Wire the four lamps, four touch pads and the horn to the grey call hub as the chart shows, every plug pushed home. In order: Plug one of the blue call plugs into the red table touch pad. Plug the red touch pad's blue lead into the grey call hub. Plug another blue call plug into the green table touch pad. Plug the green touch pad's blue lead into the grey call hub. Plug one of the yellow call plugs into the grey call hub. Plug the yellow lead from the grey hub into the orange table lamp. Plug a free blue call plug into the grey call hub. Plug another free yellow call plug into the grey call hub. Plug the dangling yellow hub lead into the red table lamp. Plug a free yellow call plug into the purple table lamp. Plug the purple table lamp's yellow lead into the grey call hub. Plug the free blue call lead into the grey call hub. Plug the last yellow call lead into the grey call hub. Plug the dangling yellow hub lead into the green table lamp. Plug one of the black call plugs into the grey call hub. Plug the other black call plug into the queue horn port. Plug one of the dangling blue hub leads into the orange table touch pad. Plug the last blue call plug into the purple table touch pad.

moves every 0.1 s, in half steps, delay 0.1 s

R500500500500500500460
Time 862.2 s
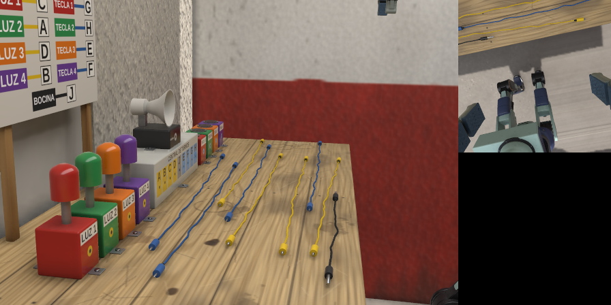C513 R602488615499600500512500599138e675432567

R493516504501508502460
R482540512500520504460
R474558519500530504460
R470564521500536504460
R469568522503536505460
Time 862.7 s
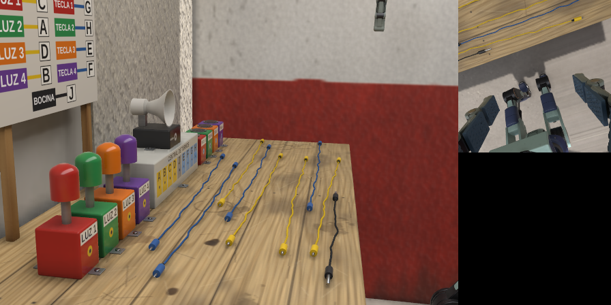C513 R597499618497600501532500595090e673433570

R469570522504536507460
R469570522504536507460
R468568520504536507469
R468568520506536506500
R469568522505538504500
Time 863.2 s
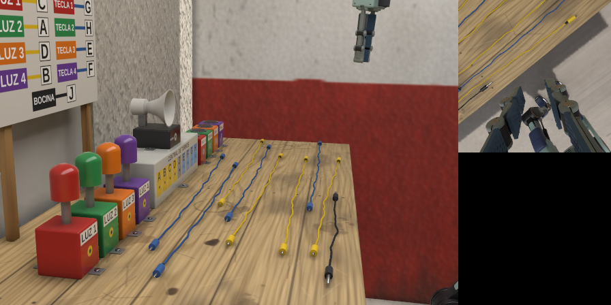C513 R589516624493600505559500580030e669434575

R468568520505538504500
R466568521506536506500
R468568520506536506500
R468570520505536504500
R466570521506536503500
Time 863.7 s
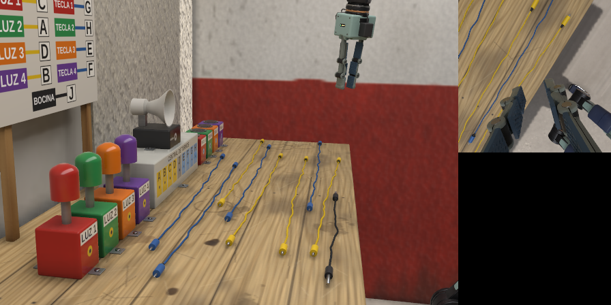C513 R580537630493599512585500552030e658438584

R466568521506536503500
R466568521506536503500e454526528
R466568521506536503500
R468570520506538503500
R468568520508536502500
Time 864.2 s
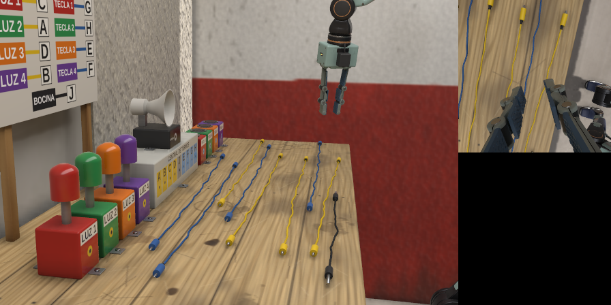C513 R571556636496598519598500520030e644446590

R467568523507536501500
R464570522507538501500
R468566520505532502500
R471560518505524502500
R481540515505514502500
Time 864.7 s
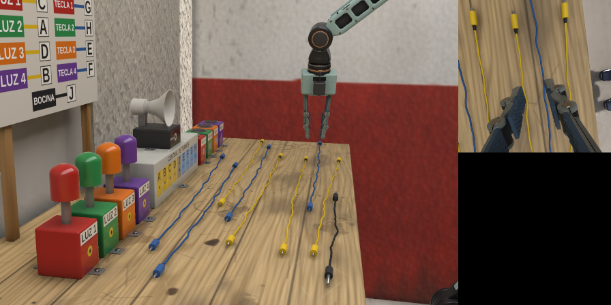C513 R562574641503597525599499489030e627459593

R491518505503506501500
hold
R500498500
hold
B504500500
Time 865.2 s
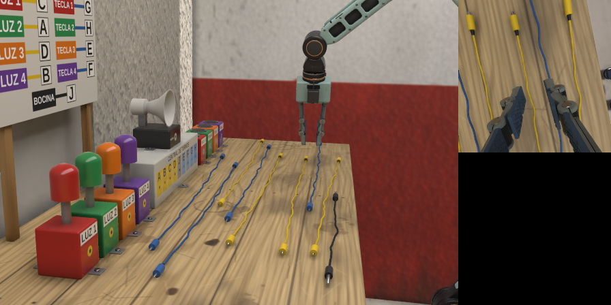C513 R561576642504597526599500487030e625461593

B514501500
B527501500
B541502500
B551502499
B557502499
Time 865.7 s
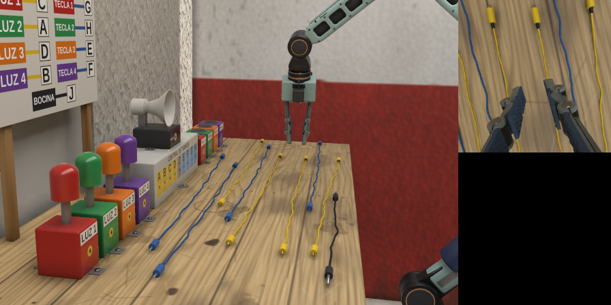C513 R545576644503597526599500487030e609461595

B562503500
B563503500
B560503499
B552502499
B545502500
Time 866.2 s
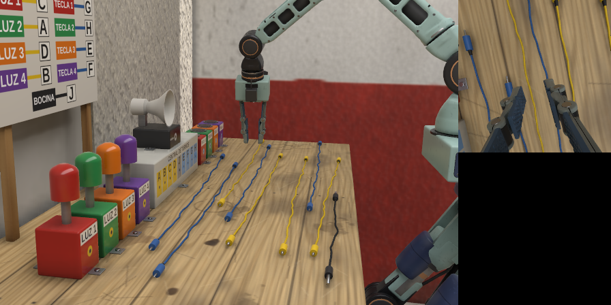C513 R512576647504597526599500486030e577461597

B533501500
B519501500
hold
hold
hold
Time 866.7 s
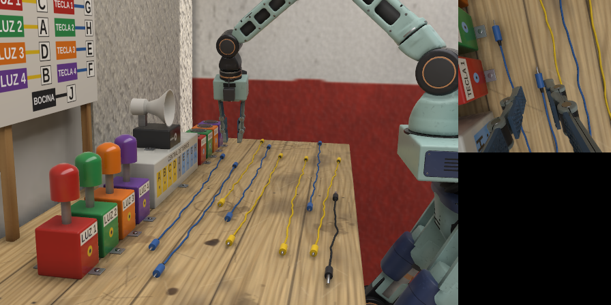C513 R503576647504597526599500487030e567461598

hold
hold
hold
R504532503500502500500
R506564506500504500500
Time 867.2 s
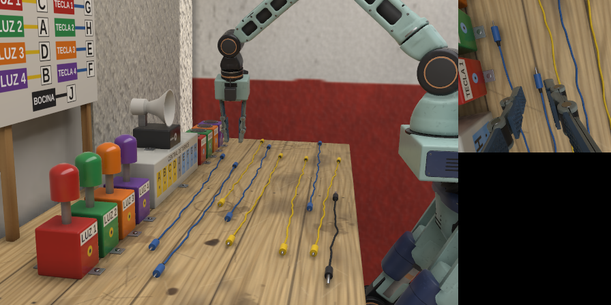C513 R503576647503597526599500486030e567461598

R506578506500504500500
R505568504500504500500
R503554501
R500536500
R500518500501500502500
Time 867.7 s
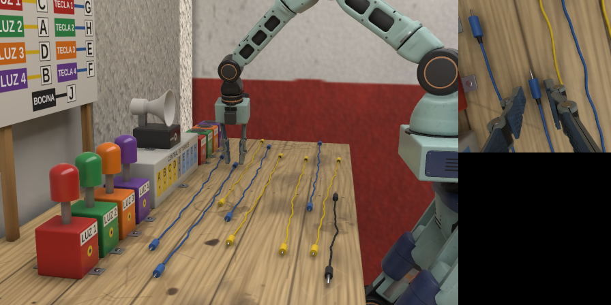C513 R504595648505597525599499483030e560470601

hold
hold
hold
R500500500500500500470
hold
hold
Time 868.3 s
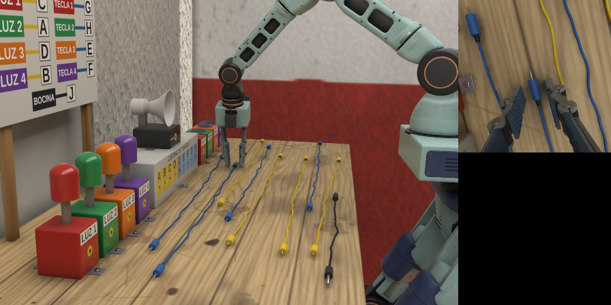C513 R504595649504597526599500483029e560470601

hold
hold
hold
hold
hold
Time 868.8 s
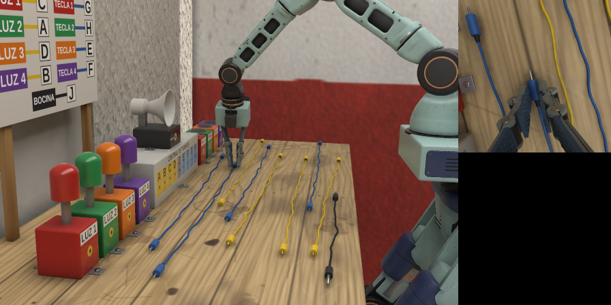C513 R504595649504597526599500483012e560470601

R499480503500498500500
R497462504500492500500
R497464504500480500500
R498480505500468500500
R497486506500462500500
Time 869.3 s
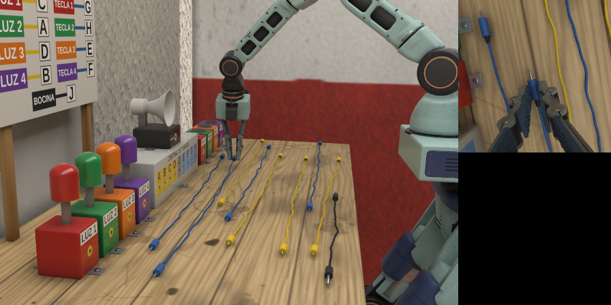C513 R504590649502596526600500491012e563467600

R497486506500460500500
R498486505498462501500e530486525
R496486509498462501500
R496488509498460501500
R496488509500460500500
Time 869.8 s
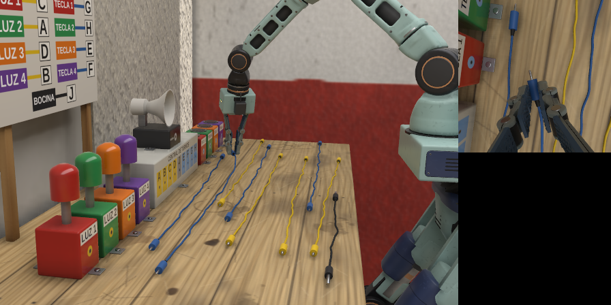C513 R503586651493597525596500526012e569463605

R496486509500462500500
R496488509500462500500
R496488509501462502500
R494488510499462503500
R494488510498460501500
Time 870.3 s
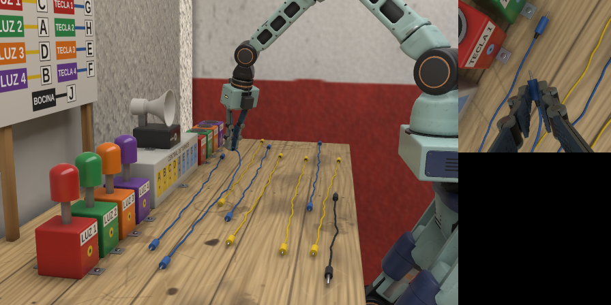C513 R502582654484596521578500562012e578461613

R494492510500460500500
R492492511500462500500
R491492512500462500500
R491496512498462501500
R491502512499462503500
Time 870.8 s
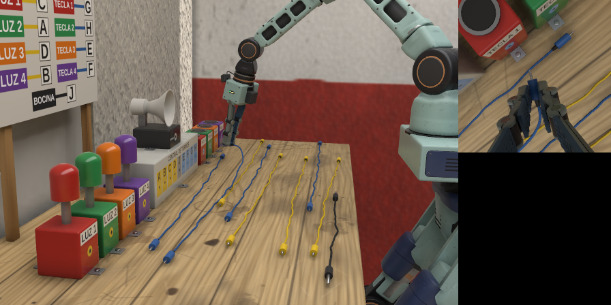C513 R500580657478597513551500586012e584464622

R490504510501462502500e520528541
R490512508500462500500e514532538
R487524505500470500500e503534530
R480534504501480502500
R472528506501490502500
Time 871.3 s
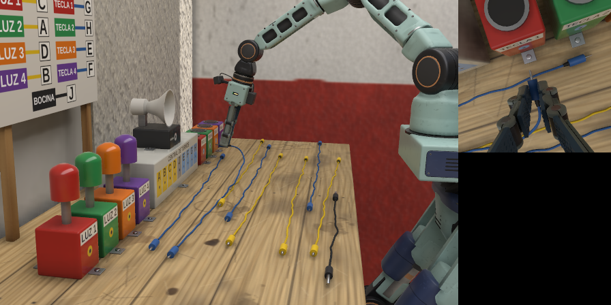C513 R497584659475597505521500598012e585473631

R470516507
R479506503
R493502499
hold
hold
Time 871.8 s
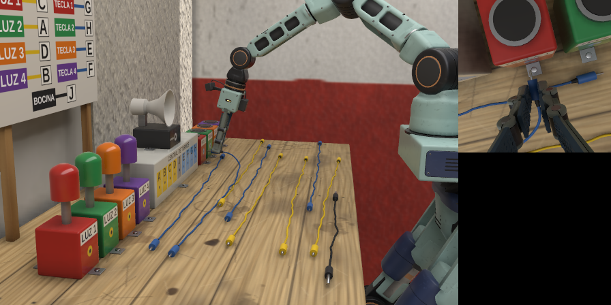C513 R492587660474596505518500598012e582477631

R498502505499498498500
R496504509499496498500
R490504508
R489502504
R485500501
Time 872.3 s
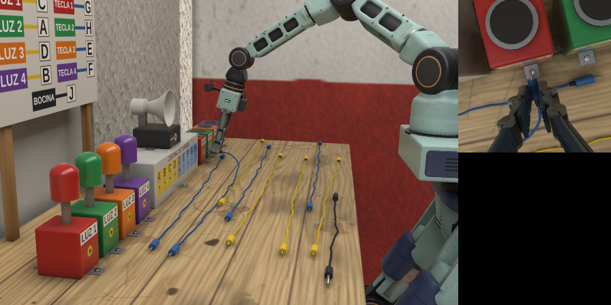C513 R490588661475597504516500599012e581479632

R486500503
R481500503
R480500504
R473498505
R473498505
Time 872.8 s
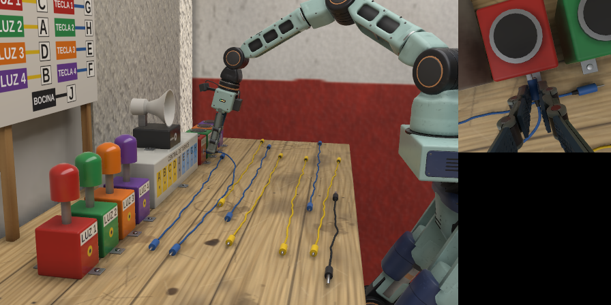C513 R487588661476597504516500599012e578482632

R475498505
hold
R492498502
R498498501
R500498500
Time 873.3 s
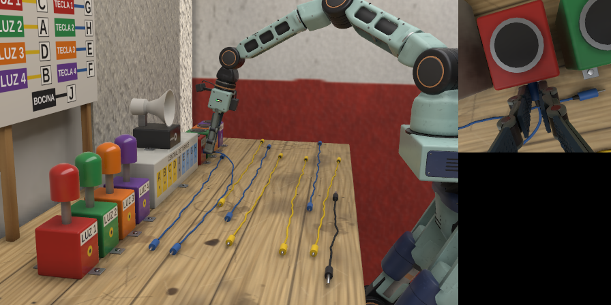C513 R485588662476597504517500599012e577483632

R502498499
hold
hold
R502500499500498500517
hold
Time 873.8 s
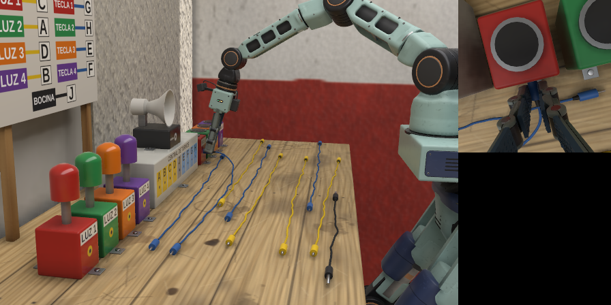C513 R485588662475597504517500599012e577482632

hold
hold
R503494501
R511472499
R522448495500498500500
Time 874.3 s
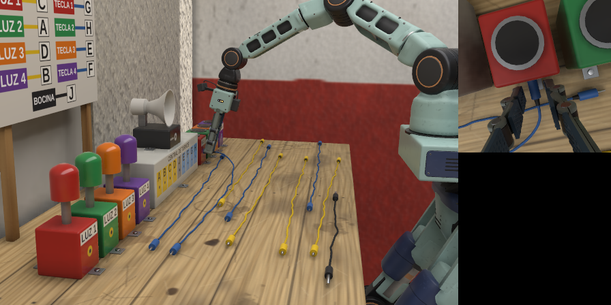C513 R486587662475597504516500599030e579480632

R539436483500490500500
R550438466500482500500
R536458437499476498500
R515478410499474498500e523464483
R497494394499474498500e506476481
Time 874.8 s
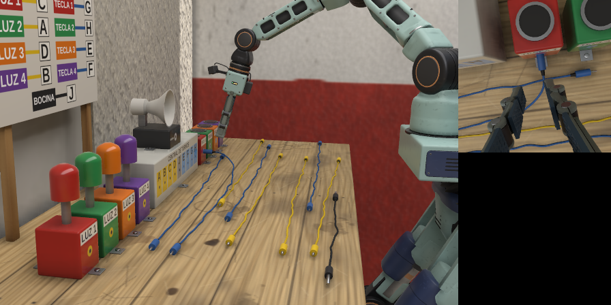C513 R495574654474597502505500600030e588468629

R493500396499476498500
R490502398500476500500
R489500397498474501500
R489500392497474499500
R489502397499476498500
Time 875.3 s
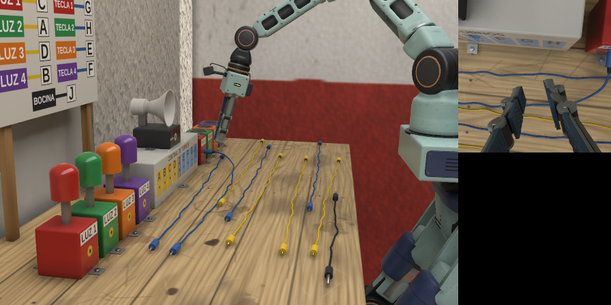C513 R493573623475597495479500598030e586462621

R489502397500474500500e481498481
R489502397500474500500e480500484
R491502396498476501500
R488502395498476501500
R490502398500474500500
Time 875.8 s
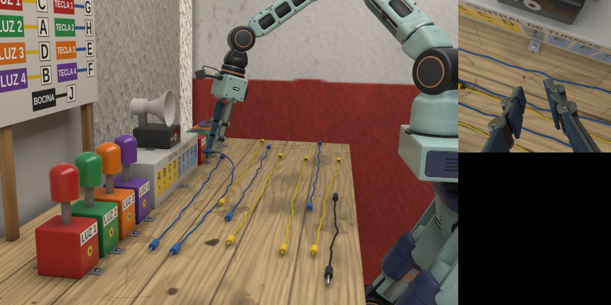C513 R490574595477597489457500590030e580461614

R490500398500474500500
R488500395497476499500
R488502395497476499500
R489502397500474500500e461516474
R489502397500474500500
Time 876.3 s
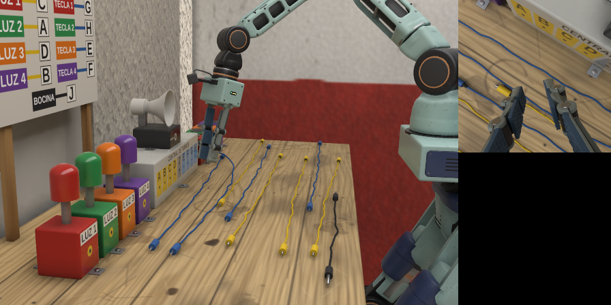C513 R487574570480597484439500579030e572462608

R488500399498476501500
R487502398498476501500
R490502398500476500500
R488502395500476500500
R489500397498476501500e459528459
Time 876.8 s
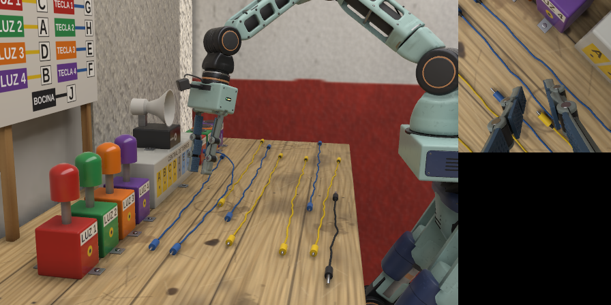C513 R483574539485597480421500561030e558468595

R489500397498474501500e461532458
R487502398499474503500e461534450
R488502395499476503500e460536444
R487506398498476501500
R487510398498476501500
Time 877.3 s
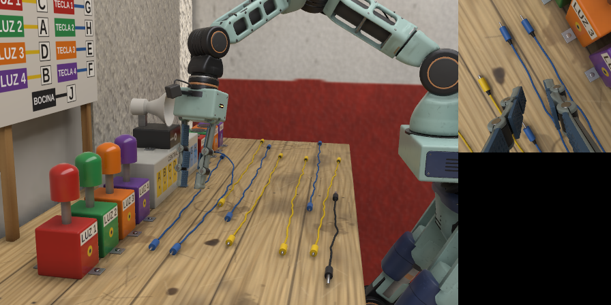C513 R481575514489597477410500543030e550476584

R489522406498476501500
R492530418499480503500
R491536439501486502500
R495534457500492500500
R497520479498496501500
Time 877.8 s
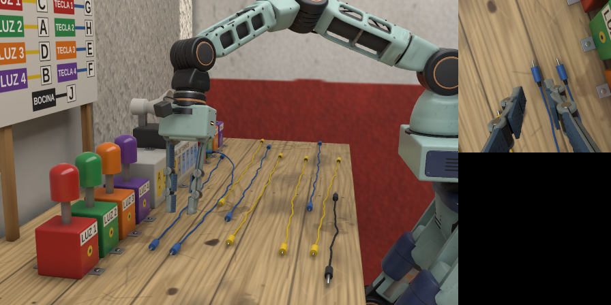C513 R478582489495597476403500523030e541490565

R499506494
hold
hold
R493520499
R488542500
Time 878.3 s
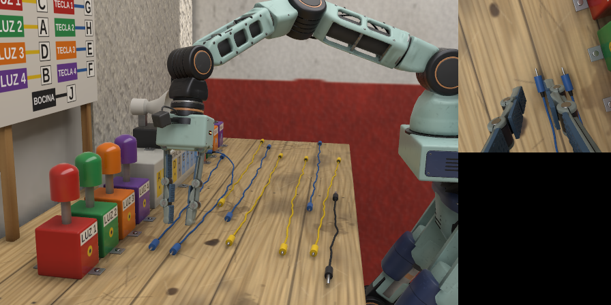C513 R478584487494597475403500522030e541491565

R490550499500498500500
R494544501
R498532501
R500524500
R502512499
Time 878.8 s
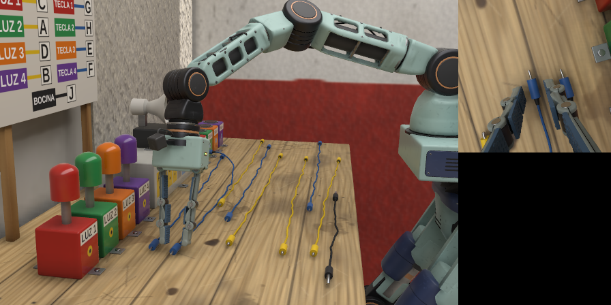C513 R475595487494597475402500521029e538498563

R502504499
R500500500
hold
R500500500500500500470
R500500500
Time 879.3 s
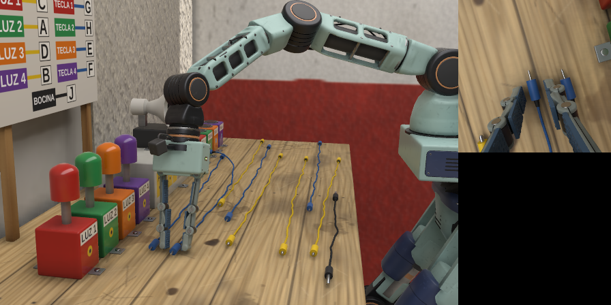C513 R476596487494597475402500521028e538498563

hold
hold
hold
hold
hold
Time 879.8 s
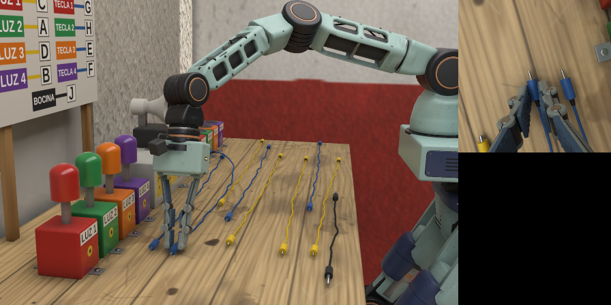C513 R476596487494597475402500521012e538498563

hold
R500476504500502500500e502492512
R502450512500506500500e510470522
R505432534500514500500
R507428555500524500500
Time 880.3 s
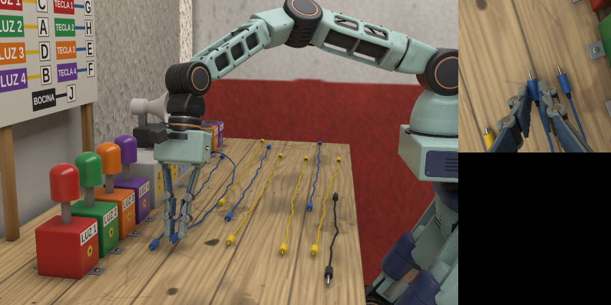C513 R476590489493596475403499525013e539495565

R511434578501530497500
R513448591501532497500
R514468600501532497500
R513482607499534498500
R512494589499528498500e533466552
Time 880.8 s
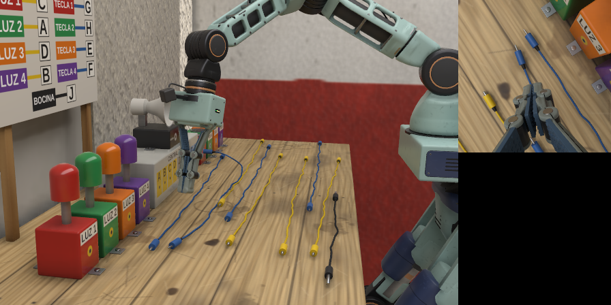C513 R479575515485596478416500554000e551473583

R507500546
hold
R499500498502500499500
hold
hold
